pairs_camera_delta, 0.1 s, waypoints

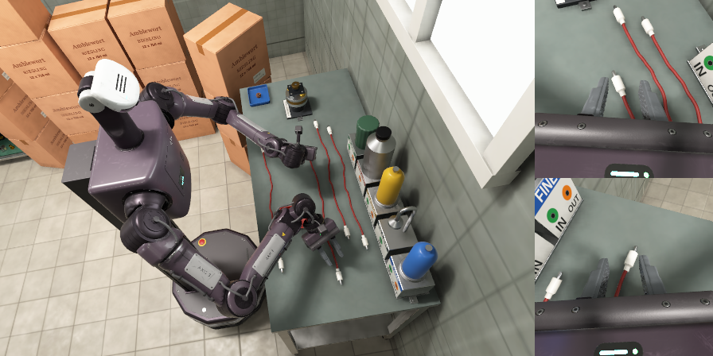R 219 260 1121, 51 83 22, -82 55 -18, 38. L 159 -119 1370, 34 -22 91, 93 19 -30, 39. Base. Camera 1198, -13 -53 -84

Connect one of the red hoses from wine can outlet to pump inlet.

R: position x=+3 y=+7 z=+3 rotation rx=+1.1 ry=+1.7 rz=+4.3 | L: position x=+3 y=-1 z=+7 rotation rx=-0.8 ry=-3.0 rz=-3.6 | base forward=+0 left=+0 turn_left=+0.0
